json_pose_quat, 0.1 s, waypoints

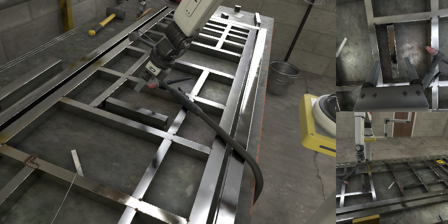R 595 -100 895, 45 0 -89, 1 -100 0, 54. Camera 350 510 1318, 19 -76 -62, -93 -34 13
{"arm": {"position": [0.595, -0.100, 0.895], "rotation": [0.001, -0.973, -0.004, -0.232], "gripper": 0.054}}

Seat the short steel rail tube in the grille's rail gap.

{"arm": {"position": [0.608, -0.100, 0.837]}}
